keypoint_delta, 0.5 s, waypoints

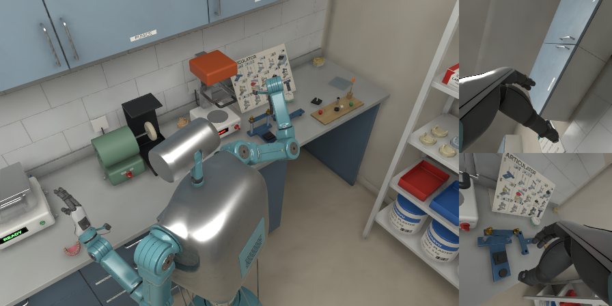R 179 1061 1407, 0 100 0, 27 0 96, 65, tips 15 7 124, 24 86 125, 6 87 125. L -631 996 799, -81 -22 54, -24 97 4, 96, tips 15 12 123, 21 -106 124, 4 -106 125. Base. Camera 2232, -2 70 72, 100 3 0

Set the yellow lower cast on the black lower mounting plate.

R503502501499499496501499504t500500500i500500500m500500500 L503499501500499500501499501 B429424496
